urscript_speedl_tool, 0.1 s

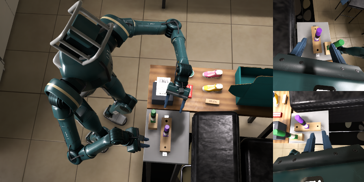R 2 1682 469, 65 76 6, 10 0 -99, 22. L 141 1675 649, -24 72 -65, -93 1 36, 70. Base. Camera 2691, -3 91 41, 100 3 0

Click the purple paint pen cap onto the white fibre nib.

halt
